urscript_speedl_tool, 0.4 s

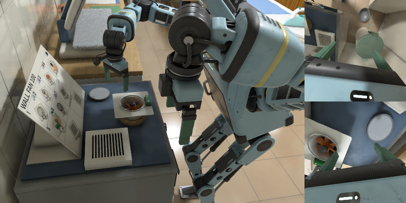R -131 648 934, 1 100 0, -74 1 68, 110. L 71 379 415, 0 100 0, 17 0 -99, 110. Base. Camera 1630, 3 62 78, 100 -4 0

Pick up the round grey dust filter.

speedl(in_tool([0.066, 0.214, 0.045, 0.00, 0.00, 1.38]), a=5) # right
rq_move(1) # right
speedl(in_tool([0.000, 0.000, 0.000, 0.00, 0.00, 0.00]), a=5) # left
rq_move(0) # left
set_base([0.000, 0.000, 0.000])
